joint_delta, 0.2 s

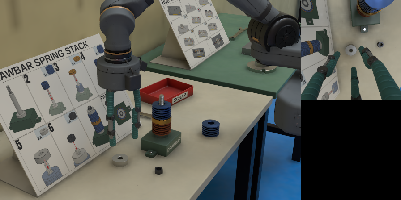R joints -3 -45 41 90 -15 57 -93, 493 323 84, 1 1 -100, -81 -59 -1, 60. Torso joints 752. Camera -71 1151 631, 45 -79 -41, -87 -50 0

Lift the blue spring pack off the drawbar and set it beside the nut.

R482525437473464612459508
